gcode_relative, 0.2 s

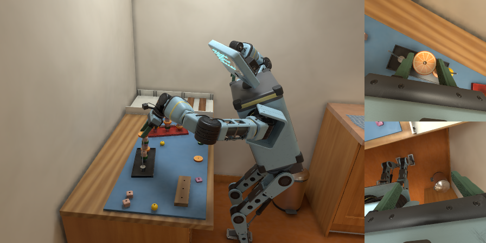R 157 -396 1195, 0 0 -100, 1 -100 0, 110. L 641 251 1077, 58 15 -80, 26 -97 0, 50. Base. Camera 338 1461 1761, 8 -89 -45, -99 -10 2

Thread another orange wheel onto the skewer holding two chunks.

T2 G91 G1 X0.1 Y0.1 Z-15.4 A0.0 B0.0 C0.0 S47.9
